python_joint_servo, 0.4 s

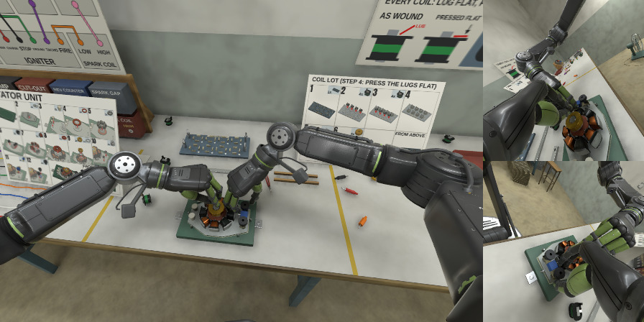R joints 72 33 -83 91 107 -66 -62, 431 -48 864, 1 1 -100, -35 94 1, 33, tips 15 23 125, 23 71 126, 7 71 125, -10 40 66, -22 39 59. L joints 54 44 -66 99 120 -49 -64, 423 30 902, -2 -48 -88, 3 88 -48, 0, tips 16 -46 123, 24 -50 126, 6 -47 124, -10 -42 58, -22 -41 53. Torso joints 407. Base. Head -6 46. Camera 104 -8 1377, 69 -7 -72, -10 -100 0
right.servo_j([1.252, 0.583, -1.450, 1.587, 1.862, -1.148, -1.074])
right.gripper.move(0.033)
right.move_thumb(0.015, 0.023, 0.125)
right.move_index(0.023, 0.071, 0.126)
right.move_middle(0.007, 0.071, 0.125)
right.move_ring(-0.010, 0.040, 0.066)
right.move_little(-0.022, 0.039, 0.059)
left.servo_j([0.936, 0.763, -1.152, 1.730, 2.086, -0.852, -1.122])
left.gripper.move(0.000)
left.move_thumb(0.016, -0.046, 0.123)
left.move_index(0.024, -0.050, 0.126)
left.move_middle(0.006, -0.047, 0.124)
left.move_ring(-0.010, -0.042, 0.058)
left.move_little(-0.022, -0.041, 0.053)
torso.move(0.407)
base.move(0.000, 0.000, 0.000)
head.move(-0.099, 0.799)

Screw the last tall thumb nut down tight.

left.servo_j([0.906, 0.758, -1.160, 1.711, 2.090, -0.842, -1.167])
left.move_thumb(0.016, -0.052, 0.121)
left.move_index(0.023, -0.046, 0.123)
left.move_middle(0.006, -0.045, 0.123)
left.move_ring(-0.010, -0.042, 0.057)
head.move(-0.099, 0.801)
